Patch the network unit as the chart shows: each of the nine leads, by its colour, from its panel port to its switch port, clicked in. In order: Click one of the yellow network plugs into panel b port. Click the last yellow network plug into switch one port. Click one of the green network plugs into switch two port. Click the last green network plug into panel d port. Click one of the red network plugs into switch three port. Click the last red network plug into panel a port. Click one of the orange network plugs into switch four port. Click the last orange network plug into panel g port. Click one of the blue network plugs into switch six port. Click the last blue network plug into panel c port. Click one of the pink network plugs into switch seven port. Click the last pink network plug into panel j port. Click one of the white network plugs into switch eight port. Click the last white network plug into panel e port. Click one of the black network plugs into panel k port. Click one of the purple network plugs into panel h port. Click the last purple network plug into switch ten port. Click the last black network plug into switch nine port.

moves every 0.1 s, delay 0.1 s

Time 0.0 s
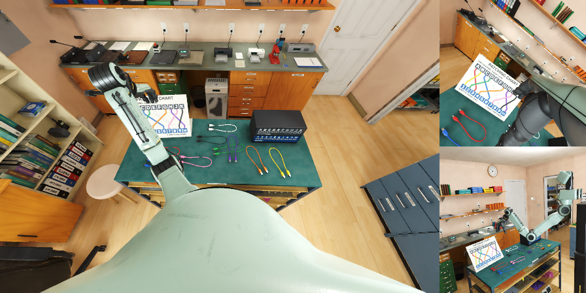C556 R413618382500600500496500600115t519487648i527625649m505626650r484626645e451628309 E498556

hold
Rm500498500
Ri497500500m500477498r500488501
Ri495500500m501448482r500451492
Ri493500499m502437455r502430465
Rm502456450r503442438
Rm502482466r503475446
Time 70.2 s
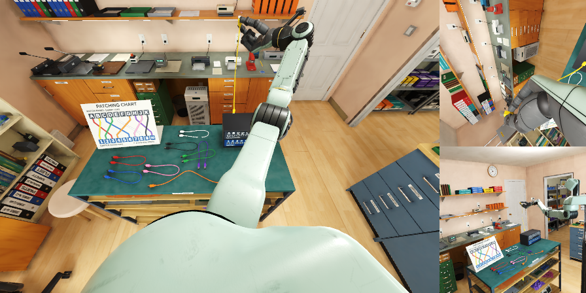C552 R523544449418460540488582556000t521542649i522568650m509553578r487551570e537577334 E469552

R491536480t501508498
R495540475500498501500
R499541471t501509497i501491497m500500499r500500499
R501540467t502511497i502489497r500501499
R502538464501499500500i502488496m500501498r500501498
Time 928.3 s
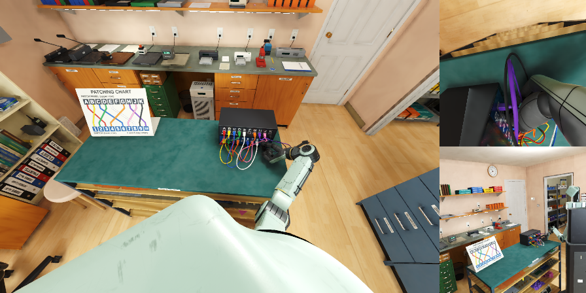C552 R565673388436508576487597480000t517545648i521570651m508554576r487552567e547649283 E559552

R500498504500499500500
R501498504500498500500
R500499504
R499499504501502500500
R498499503501504500500
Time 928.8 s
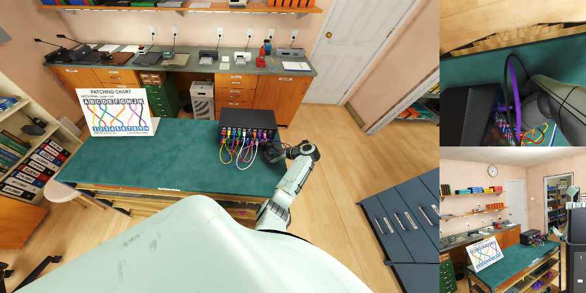C552 R565673388435508575488597479000t516546648i521570651m508554576r487552567e548649284 E559552

R497498503501504500500
R499498504501501500500
R501498504501497500500
hold
hold
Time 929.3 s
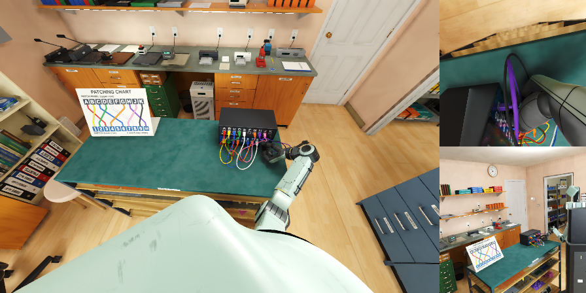C552 R565673388436507576487597480000t516546648i521570651m508554576r487552567e547649283 E559552

hold
R500499502
R500499500
R500499500500500500500
hold
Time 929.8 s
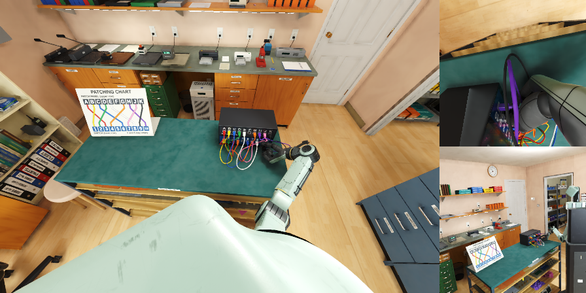C552 R565673388436507576487597480000t517545648i521570651m508554576r487552567e547649283 E559552

hold
Rt505518494i504480493m500500501r500499501
Rt504508497i502490496m500500502r500498505
Rt503496500i500502499m500500507r500497510
Rt502491500i498506499m500499508r500499508
Rt502491501m499499507r500499507
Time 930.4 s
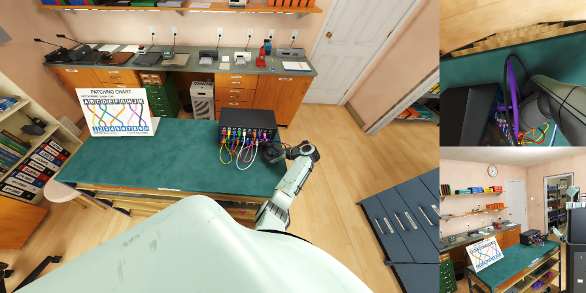C552 R565673388436508576487597480000t518544648i522571650m508554579r487550573e547649283 E559552

Ri499504500m499500505
Rt500498500m499500506
Ri500500501m500500507
Rt500501500i500499500m500500507
Rm500500505
